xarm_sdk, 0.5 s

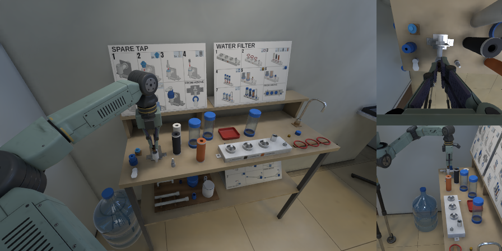R 718 2 119, 0 0 -100, 0 -100 0, 7. Base. Camera 241 -22 518, 80 -20 -57, -25 -97 0
arm.set_servo_cartesian([717.8, 2.2, 119.2, -179.9, 0.0, 0.1])
arm.set_gripper_position(48)
base.move(0.0, 0.0, 0.0)

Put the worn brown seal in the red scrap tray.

arm.set_servo_cartesian([734.2, -63.7, 192.1, -180.8, -4.8, -0.3])
arm.set_gripper_position(0)
base.move(0.1, 0.0, 0.0)
